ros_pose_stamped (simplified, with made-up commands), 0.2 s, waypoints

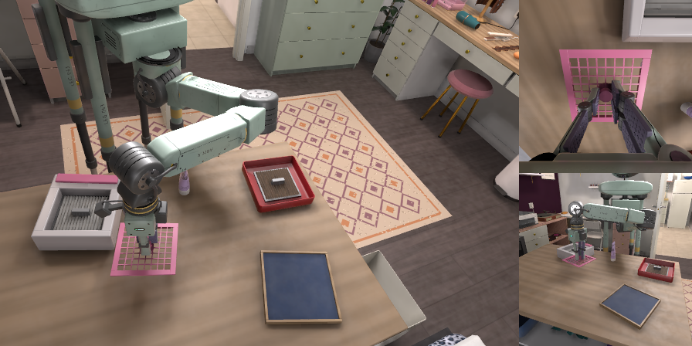R 616 -296 89, 0 -1 -100, -78 62 -1, 19. Base. Camera 997 -475 790, -40 56 -73, 69 71 16
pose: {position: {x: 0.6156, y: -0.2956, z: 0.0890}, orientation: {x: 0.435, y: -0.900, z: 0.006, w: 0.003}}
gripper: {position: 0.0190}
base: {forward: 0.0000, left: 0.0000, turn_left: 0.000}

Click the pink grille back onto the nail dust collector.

pose: {position: {x: 0.5769, y: -0.3090, z: 0.1200}, orientation: {x: 0.436, y: -0.900, z: 0.001, w: 0.002}}
gripper: {position: 0.0003}
base: {forward: -0.0004, left: -0.0002, turn_left: 0.000}
